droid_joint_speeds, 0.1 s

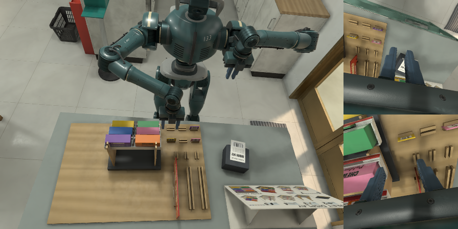R joints 103 27 -106 101 -87 76 -111, 465 -80 181, 11 0 -99, -7 100 -1, 56. L joints 132 49 -94 122 -51 99 -100, 300 169 385, -1 -1 -100, -8 100 -1, 16. Torso joints 493. Base. Camera 984 -133 1086, -54 5 -84, -3 100 9

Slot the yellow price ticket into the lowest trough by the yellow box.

[-0.32, -0.19, -0.25, -0.13, -0.27, -0.31, 0.10, 0.49, 0.00, 0.01, 0.00, 0.00, 0.00, 0.01, -0.01, 0.86, -0.002, 0.000, 0.000, 0.00]
